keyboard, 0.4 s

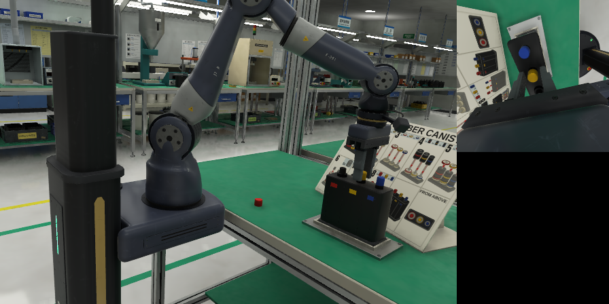R 339 250 836, 0 100 0, -77 0 -64, 32. Base. Camera 413, 2 25 97, 100 -7 0

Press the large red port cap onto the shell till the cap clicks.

> a1 r22 w2
